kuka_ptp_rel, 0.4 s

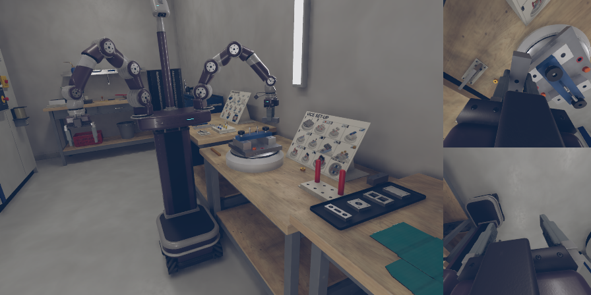R joints 54 13 26 103 0 38 -54, 269 -478 255, 0 0 -100, 0 -100 0, 94. L joints 59 27 19 94 0 40 -24, 271 544 232, 0 0 -100, 58 -82 0, 32. Torso joints 730. Base. Camera 1553 -272 537, -89 34 -30, 37 93 -6

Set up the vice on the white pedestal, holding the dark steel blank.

L: PTP_REL {A1 -8.03, A2 -6.62, A3 1.44, A4 6.70, A5 -0.57, A6 -1.48, A7 -7.49}
L: GRIP(0.5)
